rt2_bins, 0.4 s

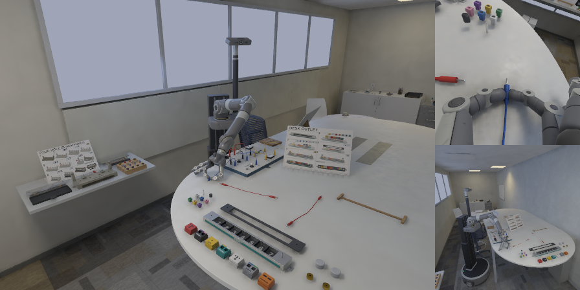R 812 -243 10, 48 -52 -70, -64 -75 12, 4, tips 0 -16 158, 30 121 160, 0 11 160, -30 123 158. Base. Camera 2302 -458 798, -92 17 -35, 19 98 -2

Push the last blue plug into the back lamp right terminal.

0 128 129 131 128 128 128 255 128 128 128 128 121 133 128 128 128 128 124 131 128 128 128
